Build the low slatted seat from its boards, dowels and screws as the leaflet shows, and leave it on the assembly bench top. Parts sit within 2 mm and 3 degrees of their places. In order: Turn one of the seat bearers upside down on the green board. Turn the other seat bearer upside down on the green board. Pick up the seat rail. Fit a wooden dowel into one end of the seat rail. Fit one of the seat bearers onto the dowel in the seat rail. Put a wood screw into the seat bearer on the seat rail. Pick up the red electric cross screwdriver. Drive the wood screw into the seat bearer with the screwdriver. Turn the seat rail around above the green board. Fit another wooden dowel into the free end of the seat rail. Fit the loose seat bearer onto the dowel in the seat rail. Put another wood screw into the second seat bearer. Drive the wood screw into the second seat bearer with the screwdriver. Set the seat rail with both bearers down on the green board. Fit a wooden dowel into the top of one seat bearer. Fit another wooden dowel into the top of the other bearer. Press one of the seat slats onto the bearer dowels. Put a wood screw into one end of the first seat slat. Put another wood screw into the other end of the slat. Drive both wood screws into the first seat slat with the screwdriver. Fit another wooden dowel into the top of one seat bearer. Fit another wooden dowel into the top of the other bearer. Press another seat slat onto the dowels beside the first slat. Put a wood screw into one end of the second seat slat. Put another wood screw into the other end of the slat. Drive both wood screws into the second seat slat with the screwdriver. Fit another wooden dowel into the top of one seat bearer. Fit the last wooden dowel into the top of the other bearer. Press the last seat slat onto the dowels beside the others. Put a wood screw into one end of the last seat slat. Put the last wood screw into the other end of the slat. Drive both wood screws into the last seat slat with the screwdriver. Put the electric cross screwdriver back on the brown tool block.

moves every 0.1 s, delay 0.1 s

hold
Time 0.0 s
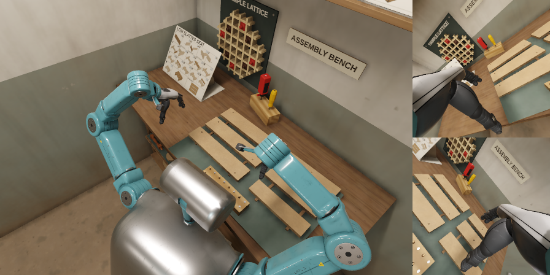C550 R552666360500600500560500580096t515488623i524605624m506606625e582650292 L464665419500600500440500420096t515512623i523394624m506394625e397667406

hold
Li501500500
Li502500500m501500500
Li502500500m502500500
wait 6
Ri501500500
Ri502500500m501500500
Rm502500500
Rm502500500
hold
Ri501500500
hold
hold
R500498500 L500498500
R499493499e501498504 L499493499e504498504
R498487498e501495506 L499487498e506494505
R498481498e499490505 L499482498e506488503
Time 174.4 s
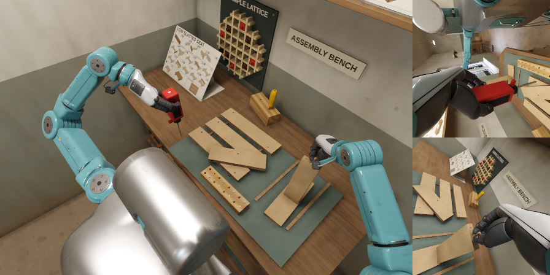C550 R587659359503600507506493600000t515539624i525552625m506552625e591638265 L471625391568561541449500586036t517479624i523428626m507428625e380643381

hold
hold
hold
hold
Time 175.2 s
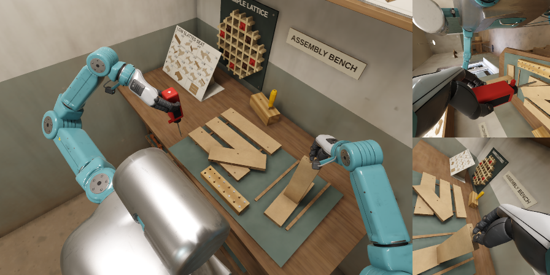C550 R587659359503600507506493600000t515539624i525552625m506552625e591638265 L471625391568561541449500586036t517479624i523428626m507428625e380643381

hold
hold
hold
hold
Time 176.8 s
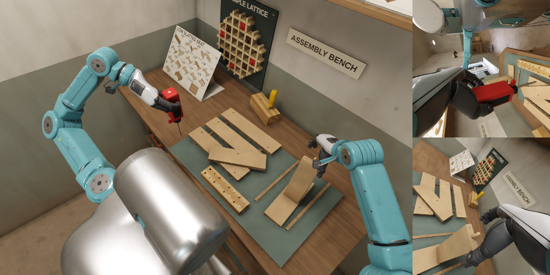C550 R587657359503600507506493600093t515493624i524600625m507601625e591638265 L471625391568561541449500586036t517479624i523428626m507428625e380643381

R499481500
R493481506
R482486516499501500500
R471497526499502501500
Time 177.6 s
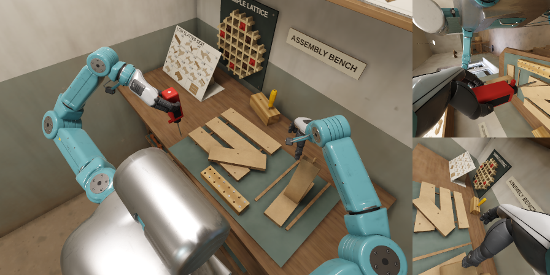C550 R570656375501600505509495599093t515493624i524600625m507601625e583633280 L471625391568561541449500586036t517479624i523428626m507428625e380643381

R461539535500502502500
R464542534500502502500
R466545532499502501500
R467547531499502500500
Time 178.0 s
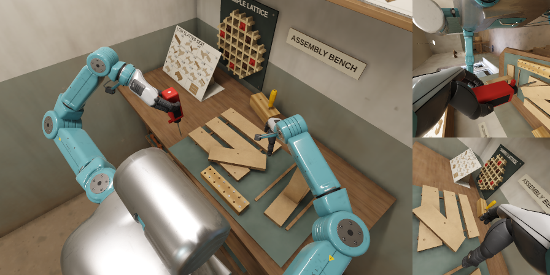C550 R554672389498600504512496599093t515493624i524600625m507601625e575639293 L471625391568561541449500586036t517479624i523428626m507428625e380643381

R468548530499503500500e469518528
R471549528499503500500e467519526
R473549526499503499500e463521525
R476548523499503499500e462522522
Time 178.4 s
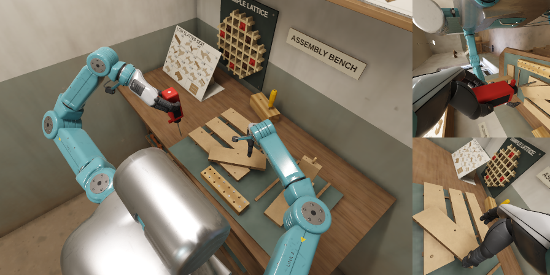C550 R541693401498600501516499599093t515493624i524600625m507601625e562647305 L471625391568561541449500586036t517479624i523428626m507428625e380643381

R481544519499503498500
R488539512
R494534506500501499500
R499524502
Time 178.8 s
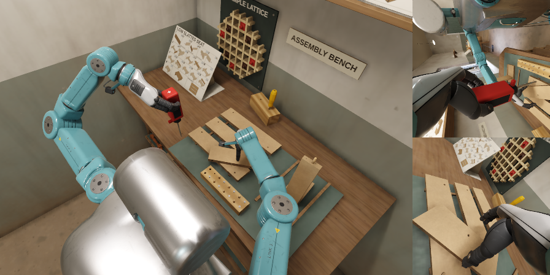C550 R534710408500600500519500598093t515493624i524600625m507601625e546656313 L470625391568561541449500586036t517479624i523428626m507428625e380643381

hold
R501502500
hold
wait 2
R500502500
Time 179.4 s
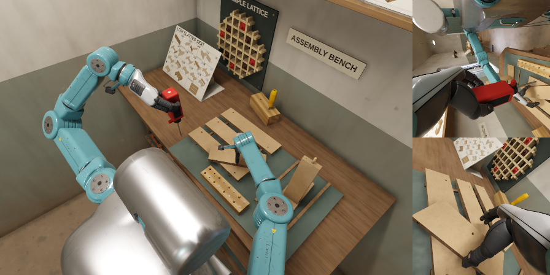C550 R534715409500600500519500598093t515493624i524600625m507601625e544659313 L471625391568561541449500586036t517479624i523428626m507428625e380643381

R500512500
R500522500500501500500
R500525500
R500520500
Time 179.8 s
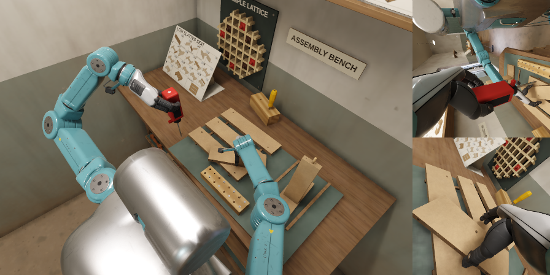C550 R534721409500600500520500598093t515493624i524600625m507601625e542662314 L471625391568561541449500586036t517479624i523428626m507428625e380643381

R500512499
hold
R500501500
hold
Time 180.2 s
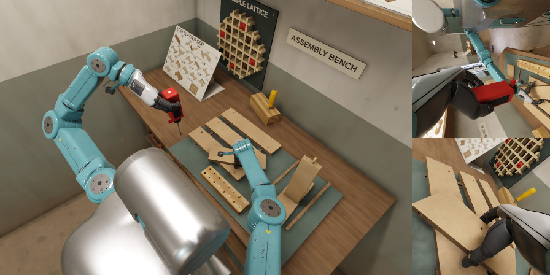C550 R534725408500600500520500598093t515493624i524600625m507601625e541665314 L471625391568561541449500586036t517479624i523428626m507428625e380643381

hold
Rt500506500i500494500m500495500
hold
Rt500506500i500495500m500495500
Rt500506500i500495500m500495500
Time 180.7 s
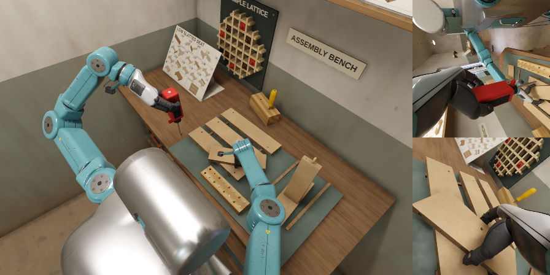C550 R534725409500600500520500598084t515497624i524595625m507598625e540665314 L471625391568561541449500586036t517479624i523428626m507428625e380643381

Rt500501500i500494500m500495500
Ri500495500m500495500
Ri500500501m500495500
Ri500501500m500495500
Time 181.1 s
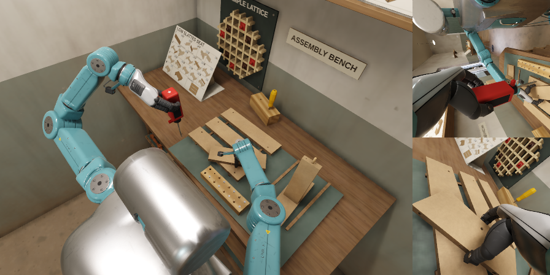C550 R534725409500600500520500598078t515498624i524591625m507592625e540665314 L471625391568561541449500586036t517479624i523428626m507428625e380643381

Rt500503501i500498500m499500500
Rt501518501i499491500m500493500
Rt501534499i499484500m500486499
Rt502544494i498479499m500480497
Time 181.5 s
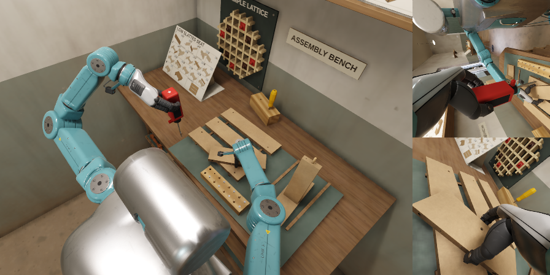C550 R534725409500600500520500598076t515500624i524590625m506591625e540665314 L471625391568561541449500586036t517479624i523428626m507428625e380643381

hold
Ri499478499m499479497
hold
hold
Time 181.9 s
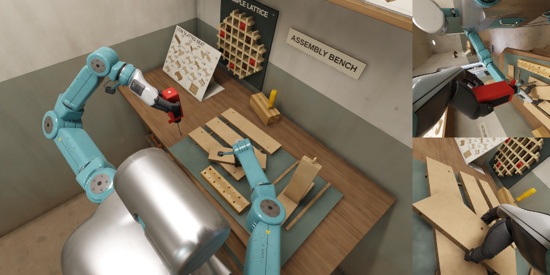C550 R534725409500600500520500598073t515502625i524590625m507590625e540665314 L471625391568561541449500586036t517479624i523428626m507428625e380643381

R500494500
R500485500
R500473499
R501462498500499500500
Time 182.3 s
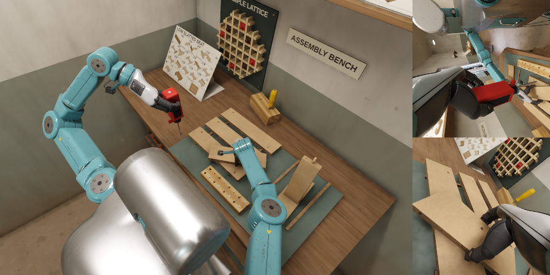C550 R534723409500600500520500598073t515502625i524590625m506590625e541663314 L471625391568561540449500586036t517479624i523428626m507428625e380643381

R505454494501494500500e526476494
R511448488502488501500e537474487
R518445482502484501500e542475480
R522444478503482501500e541475477
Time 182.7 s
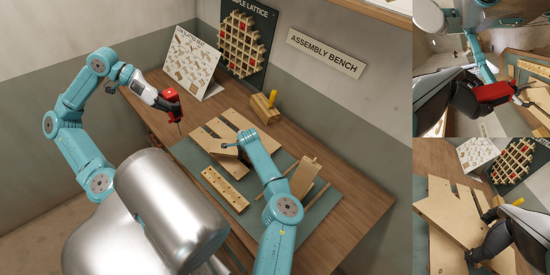C550 R536705406500600501512499599073t515502625i524590625m506590625e552655311 L470625391568561540449500586036t517479624i523428626m507428625e380643381

R525446475502482500500e537474475
R527447474501483499500e530474476
R528447473501483499500e525478477
R529448473501484499500e520480480
